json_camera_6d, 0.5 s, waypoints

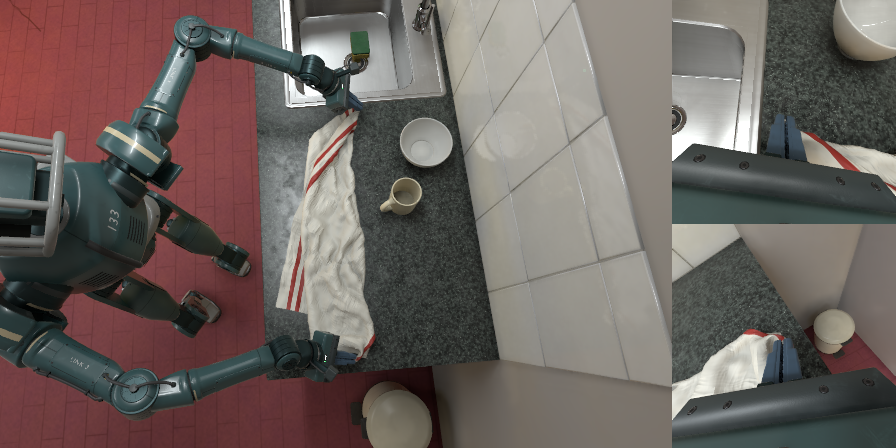R 36 344 1058, 72 27 63, -22 96 -15, 2. L 66 -356 1245, 62 24 74, -8 97 -24, 2. Camera 1153, -1 -26 -97
{"right": {"position": [0.036, 0.344, 1.058], "rotation": [0.653, 0.028, -0.757, -0.221, 0.963, -0.154], "gripper": 0.002}, "left": {"position": [0.066, -0.356, 1.245], "rotation": [0.777, -0.088, -0.624, -0.084, 0.967, -0.241], "gripper": 0.002}}

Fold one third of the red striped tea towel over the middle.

{"right": {"position": [0.036, 0.344, 1.058], "rotation": [0.652, 0.030, -0.757, -0.222, 0.963, -0.154], "gripper": 0.038}, "left": {"position": [0.066, -0.356, 1.244], "rotation": [0.777, -0.088, -0.624, -0.084, 0.967, -0.241], "gripper": 0.038}}
